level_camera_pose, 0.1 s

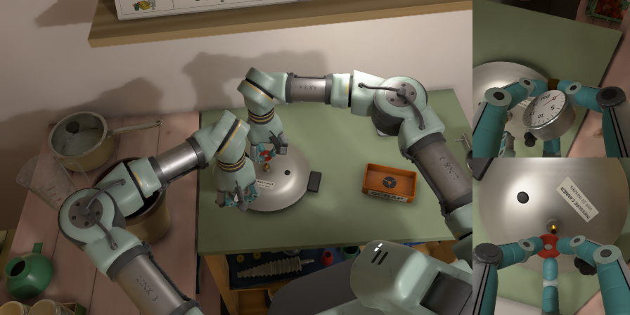R -15 871 621, 0 100 0, -100 0 5, 18, tips 0 -19 145, 13 8 145, -16 8 145. L -81 841 476, 0 100 -1, -73 0 -68, 15, tips 0 17 146, 13 -6 146, -14 -7 146. Base. Camera 962, -8 82 57, 99 10 0
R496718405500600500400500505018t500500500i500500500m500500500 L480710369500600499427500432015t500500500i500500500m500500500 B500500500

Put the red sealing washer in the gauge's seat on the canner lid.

R495718405500600500400500505003t500502500i497499499m504499499 L480710369500600499427500432000t500482490i488514491m510509494
